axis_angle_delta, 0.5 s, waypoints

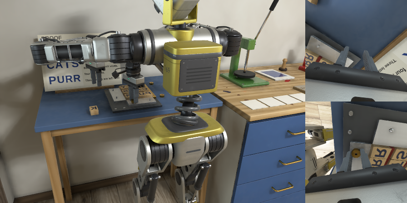R 230 130 40, 0 0 -100, 94 34 0, 24. L 408 280 77, 0 0 -100, 91 42 0, 42. Base. Camera -779 378 490, 87 -29 -41, -32 -95 1

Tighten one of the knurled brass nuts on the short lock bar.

right position: -0.1 0.1 0.0; rotation: 0.00 0.00 -1.00 68.9; gripper: 1.5
left position: 0.0 0.0 0.0
base: 0.0 0.0 0.0
